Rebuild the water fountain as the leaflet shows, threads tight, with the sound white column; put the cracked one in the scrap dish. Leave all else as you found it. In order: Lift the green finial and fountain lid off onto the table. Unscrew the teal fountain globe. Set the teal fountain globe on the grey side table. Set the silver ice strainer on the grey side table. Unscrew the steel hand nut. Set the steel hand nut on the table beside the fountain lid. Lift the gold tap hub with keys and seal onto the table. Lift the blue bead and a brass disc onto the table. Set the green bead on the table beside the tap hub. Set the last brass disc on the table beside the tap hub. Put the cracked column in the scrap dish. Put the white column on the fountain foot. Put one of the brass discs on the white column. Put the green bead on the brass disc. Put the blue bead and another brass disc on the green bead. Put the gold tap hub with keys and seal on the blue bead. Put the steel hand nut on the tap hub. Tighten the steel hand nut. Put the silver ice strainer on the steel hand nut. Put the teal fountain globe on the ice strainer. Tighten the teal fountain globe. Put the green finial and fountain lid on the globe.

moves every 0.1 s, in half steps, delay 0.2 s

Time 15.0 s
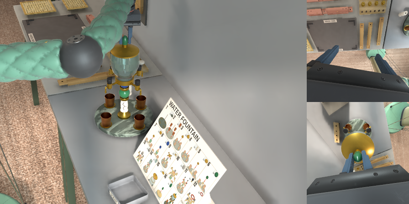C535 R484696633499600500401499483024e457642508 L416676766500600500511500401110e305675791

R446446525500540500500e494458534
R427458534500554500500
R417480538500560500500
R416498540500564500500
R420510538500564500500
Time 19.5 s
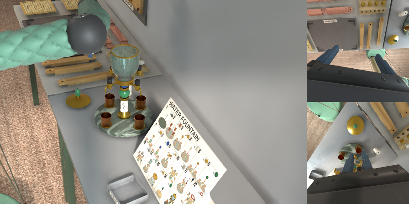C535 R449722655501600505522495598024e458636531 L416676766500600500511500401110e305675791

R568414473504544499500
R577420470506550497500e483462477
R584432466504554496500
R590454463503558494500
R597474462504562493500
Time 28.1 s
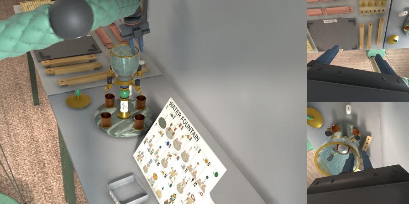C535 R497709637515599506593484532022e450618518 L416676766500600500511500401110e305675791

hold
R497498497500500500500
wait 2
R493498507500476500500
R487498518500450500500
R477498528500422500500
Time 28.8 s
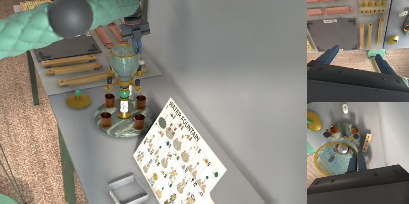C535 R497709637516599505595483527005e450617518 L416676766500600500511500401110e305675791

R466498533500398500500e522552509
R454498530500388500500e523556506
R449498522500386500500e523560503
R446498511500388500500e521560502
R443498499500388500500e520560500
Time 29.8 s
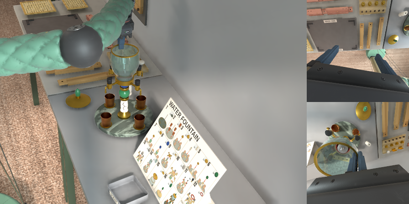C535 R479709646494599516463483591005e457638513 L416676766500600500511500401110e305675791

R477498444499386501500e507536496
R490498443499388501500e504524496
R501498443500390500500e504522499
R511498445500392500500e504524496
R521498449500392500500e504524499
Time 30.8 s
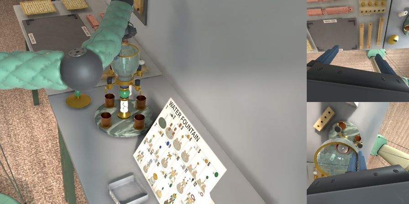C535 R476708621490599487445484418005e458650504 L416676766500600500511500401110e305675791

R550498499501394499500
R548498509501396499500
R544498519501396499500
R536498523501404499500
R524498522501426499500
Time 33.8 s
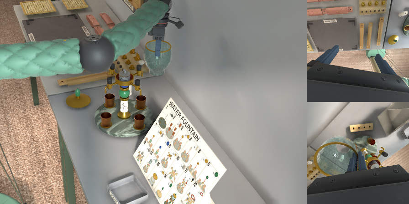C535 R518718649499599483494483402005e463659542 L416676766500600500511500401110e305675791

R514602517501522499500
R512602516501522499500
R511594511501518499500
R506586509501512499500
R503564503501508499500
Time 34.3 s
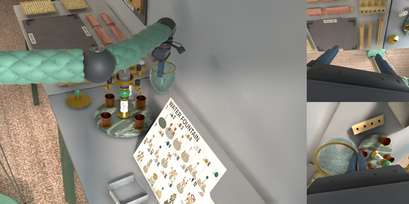C535 R522749654495599484471483406005e463674552 L416676766500600500511500401110e305676791

R500540500
R497520500
R497514500
R499506499
hold
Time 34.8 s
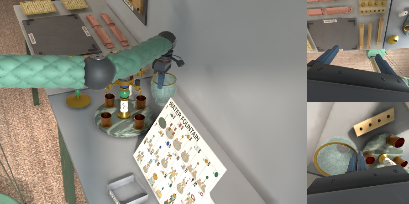C535 R523763655494599484466483407005e462683556 L416676766500600500511500401110e305676791

hold
R497496497
hold
hold
hold
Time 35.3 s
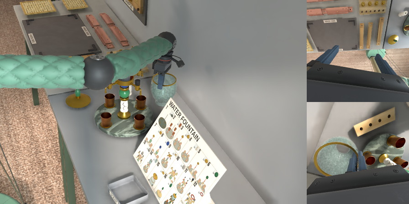C535 R523764655494599484466483407005e462684556 L416676766500600500511500401110e305676791

R497494497
hold
hold
hold
R497496497500500500519
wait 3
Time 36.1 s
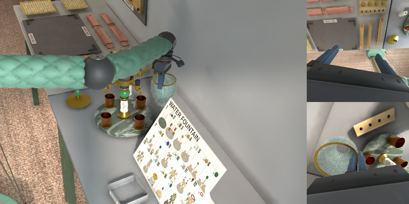C535 R523763655494599484466483407005e462684556 L416676766500600500511500401110e305676791

R497494497
R499486499
R499468499
R494438497501504499500
R490410493501508499500
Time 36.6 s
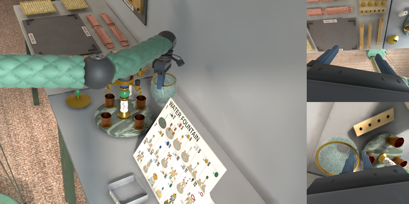C535 R523762655494599484466483407024e462683556 L416676766500600500511500401110e305676791

R479394487503518500500
R469396483503526500507
R464398477504534499500
R457404472504540496500
R447418468504550496500
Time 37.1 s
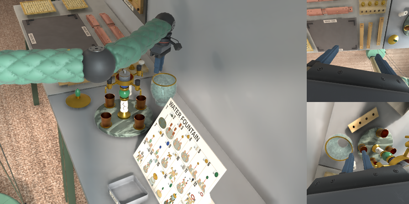C535 R518738653493599487452485413031e463672548 L416676766500600500511500401110e305676791

R441436465504558496500
R438458462504560496500
R434474461503562494500
R434486461503562494500e496488450
R437490461503562494500e495488452
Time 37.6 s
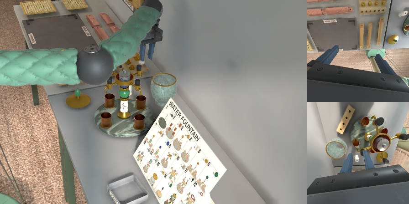C535 R504721644494600494416492447031e463661530 L416676766500600500511500401110e305676791

R437496461504562493500e494492450
R440508464503558494500
R450530468501550496500
R464546477501536496500
R480546486501520499500
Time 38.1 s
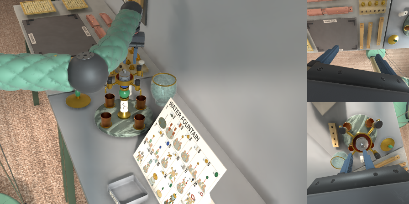C535 R489720636498600499400498495031e461657513 L416676766500600500511500401110e305676791

R493534493500506500469
R497518497
hold
hold
hold
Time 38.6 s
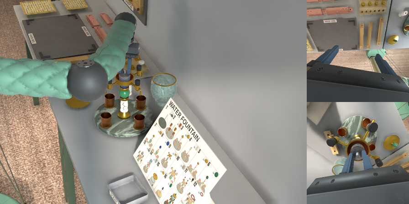C535 R484731633500600500401500512015e460661509 L416676766500600500511500401110e305676791

hold
hold
hold
R499482499
R497464497
R497442497
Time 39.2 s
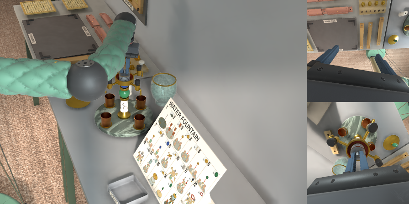C535 R484730633500600500401500512012e460661509 L416676766500600500511500401110e305676791

R492428491501504501500
R476430470501522501500
R457446444500540500500e485466456
R442468426500552500500
R435488418500558500500
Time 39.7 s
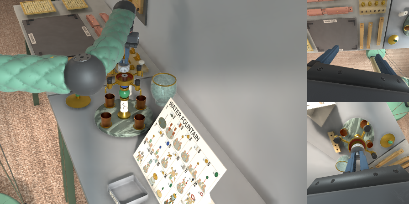C535 R482716631500600500402500519012e459654505 L416676766500600500511500401110e305676791

R432512416499562501500
R436532420499558501500
R446560433499550501500
R456578446500540500500e489534460
R461592451500536500500e492542466
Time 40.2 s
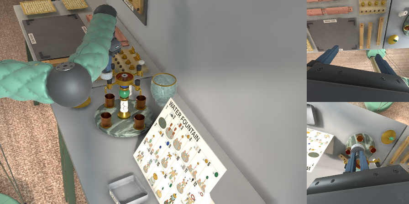C535 R465716610500600500425500566012e452651485 L416675766500600500511500401110e305676791

R464592457500532500500e495548472
R464594457500530500500e495554474
R464594454500530500500e492554472
R465592456500530500500e492554477
R464594457500530500500e490558473
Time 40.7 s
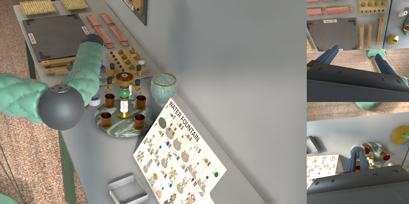C535 R455740598500600500450500587012e448662474 L416676766500600500511500401110e305676791

R465594458500530500500e492560477
R468594459500530500500e489558480
R474588467500526500500e492554486
R478586471500520500500e493554493
R486562483
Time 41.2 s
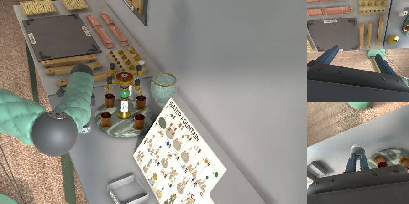C535 R446766587500600500477500597012e444676466 L416675766500600500511500401110e305676791

R492544491500504500500
R497526497
R499516499
R499506499
hold
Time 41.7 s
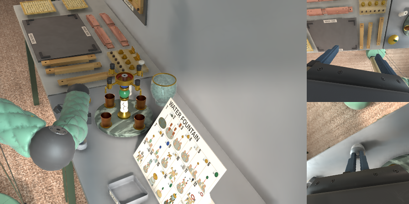C535 R443782583500600500486500599012e443686464 L416676766500600500511500401110e305676791

R499498499501500499500
hold
hold
hold
hold
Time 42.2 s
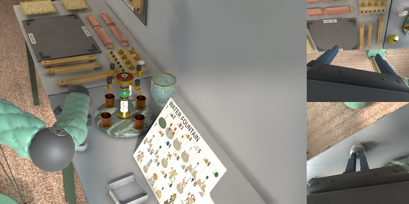C535 R443783583500600500486500599012e443686464 L416676766500600500511500401110e305676791

hold
R499500499
hold
hold
R499498499
hold
hold
hold
R497498497500500500519
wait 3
R499492499
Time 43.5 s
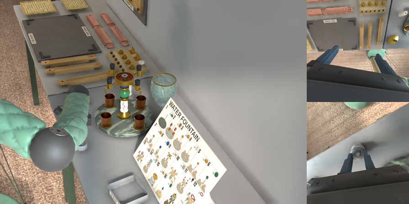C535 R443783583500600500486500599031e443686464 L416676766500600500511500401110e305676791

R499482499
R501462501
R504436504500504500500
R511416511500512500500e508456509
R518408521500520500500e514452520
R525404531500526500506e518454527
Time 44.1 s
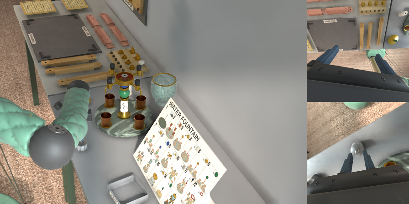C535 R444775584500600500487500599031e443683463 L416676766500600500511500401110e305676791

R529406539500530500500e519460531
R532408541500532500500e521460536
R533408540500532500500e521458541
R533408540500532500500e519458540
R533408540500532500500e519458546
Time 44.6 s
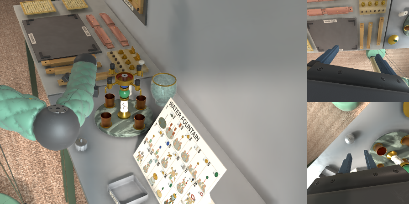C535 R451751593500600500512500599037e446670469 L416676766500600500511500401110e305676791

R533412543500534500500e519460548
R539416549501538499500e520462555
R544430557500546500500e524468568
R553452566500552500500e527476577
R560474573500558500500e530488588
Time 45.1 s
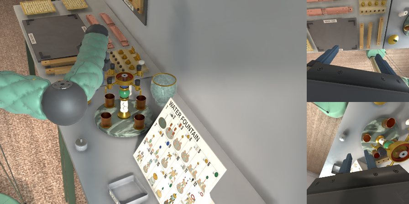C535 R461728605500600500542500591037e451658480 L416676766500600500511500401110e305676791

R561488574501558499500e528496590
R560500576501558499500
R556518569501556499500
R546538556501548499500
R526560533501528499500
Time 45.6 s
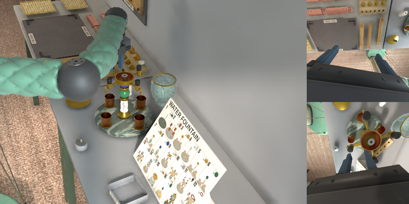C535 R477722625499600500582501558037e457654500 L416676766500600500511500401110e305675791

R508566511501510499500
R501550499
R499532496
R497510497
hold
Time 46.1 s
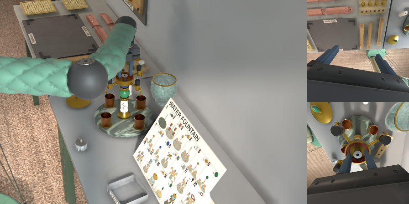C535 R484736633500600500593500537037e461661509 L416676766500600500511500401110e305675791

hold
hold
hold
R499498496
hold
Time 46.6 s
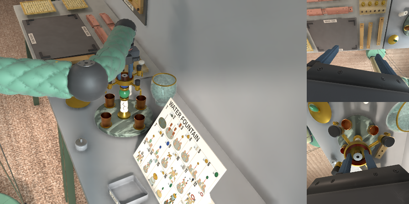C535 R484737633500600500593500537037e461662509 L416676766500600500511500401110e305676791

R497496494
hold
hold
hold
R499498499500500500463
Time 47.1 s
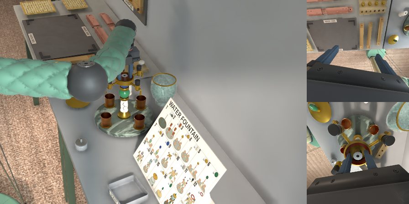C535 R484737633500600500593500537037e461662509 L416676766500600500511500401110e305676791

hold
hold
R497496497
R497496497500484500500
R497496497500440500500
R497496497500404500500e503508511
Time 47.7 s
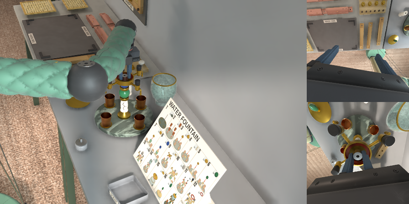C535 R484737633500600500592500539025e461662509 L416676766500600500511500401110e305676791

R497496497500390500500
R497496497500388500500
R497496497500386500500
R496496496500388500500
R496496496500386500500e503508511
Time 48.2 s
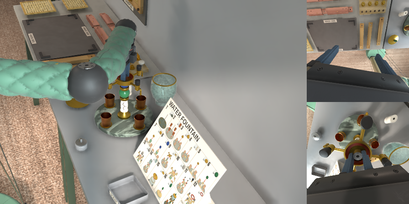C535 R484737633500600500537500593025e461663509 L416676766500600500511500401110e305676791

R496496496500386500500
R496496496500388500500
R496496496500386500500
R497496494500386500500
R497496494500388500500e503508511
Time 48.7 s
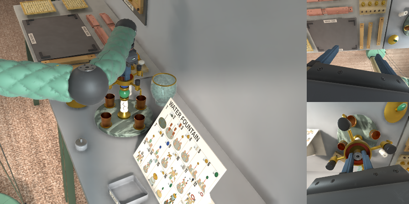C535 R484737633500600500439500579025e461665509 L416676766500600500511500401110e305676791

R497496494500386500500
R497496494500388500500
R499496493500388500500
R499496493500388500500
R499496493500388500500e503506514
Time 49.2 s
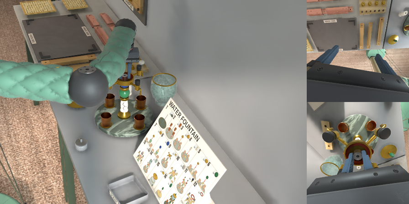C535 R484737633500600500403500476025e461667509 L416676766500600500511500401110e305676791

R500496494500386500500
R500496494500390500500
R500496494500390500500
R500496494500386500500e503508511
R500496494500386500500
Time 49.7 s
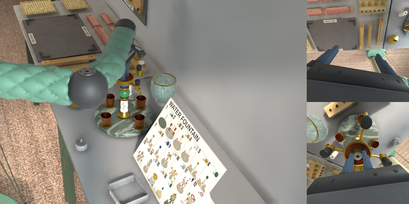C535 R484737633500600500471500404025e461668508 L416676766500600500511500401110e305676791

R501496496500388500500
R501496496500392500500
R500496497500402500500e503504514
R500496497500422500513
R500496497500460500500
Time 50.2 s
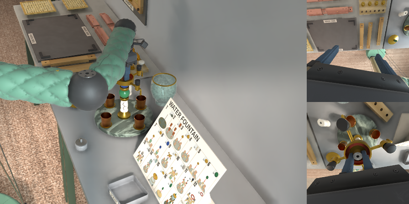C535 R484737633500600500559500419025e461669508 L416676766500600500511500401110e305675791

hold
hold
hold
hold
R497496497500518500500
R497496497500560500500
